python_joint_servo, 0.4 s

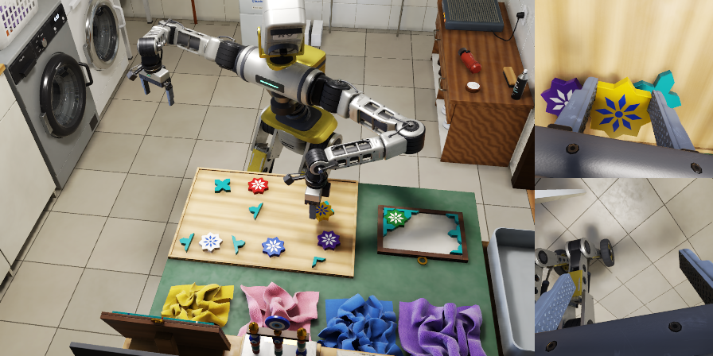R joints 126 94 -101 127 -76 111 -144, 280 -380 194, 0 0 -100, 0 -100 0, 110. L joints 112 81 -115 126 90 -85 -25, 336 326 80, 1 0 -100, -93 -36 0, 54. Torso joints 364. Base. Camera 1325 901 1413, -55 -42 -72, -58 81 -3
right.servo_j([2.198, 1.638, -1.761, 2.213, -1.331, 1.940, -2.516])
right.gripper.move(0.110)
left.servo_j([1.952, 1.405, -2.015, 2.193, 1.578, -1.475, -0.431])
left.gripper.move(0.054)
torso.move(0.364)
base.move(0.000, 0.000, 0.000)

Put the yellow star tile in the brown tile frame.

right.servo_j([2.198, 1.638, -1.761, 2.214, -1.331, 1.940, -2.515])
left.servo_j([1.952, 1.754, -1.945, 2.195, 1.513, -1.611, -0.728])
left.gripper.move(0.033)
